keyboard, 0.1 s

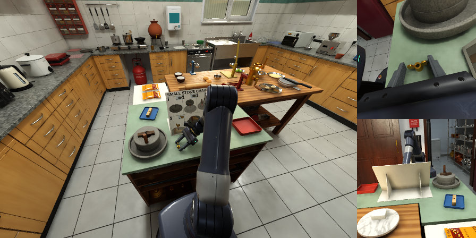R 2 637 451, -72 62 -32, -37 5 93, 54. Base. Head -20 42. Camera 656, 0 67 74, 100 0 0

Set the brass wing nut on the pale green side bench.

> w1 z4
